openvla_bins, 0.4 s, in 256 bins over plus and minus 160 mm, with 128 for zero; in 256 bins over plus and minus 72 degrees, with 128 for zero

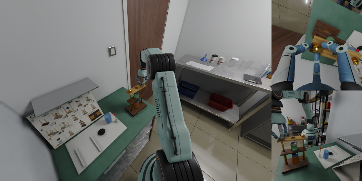R 62 -68 845, 0 76 65, -81 38 -45, 32, tips 0 -24 147, 21 12 147, -21 12 147. Base. Camera 781, 0 -77 -64

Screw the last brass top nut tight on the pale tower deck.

128 128 128 128 69 79 58 128 128 128 128 128 128 128 128 128 128 128 128
